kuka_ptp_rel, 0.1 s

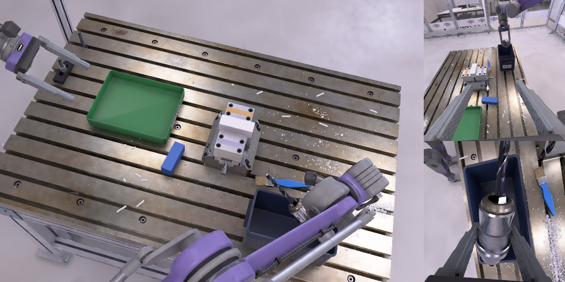R joints 39 55 113 10 99 67, 484 -548 181, -9 22 -97, 96 -25 -15, 53. L joints 8 27 108 61 92 82, 558 50 425, 5 -87 -50, -100 -4 -2, 80. Torso joints 328. Camera 81 -365 1168, 49 10 -87, 27 -96 4

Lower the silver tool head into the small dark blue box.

R: PTP_REL {A1 -0.02, A2 1.34, A3 1.67, A4 0.00, A5 -0.02, A6 0.02}
R: GRIP(42.7)
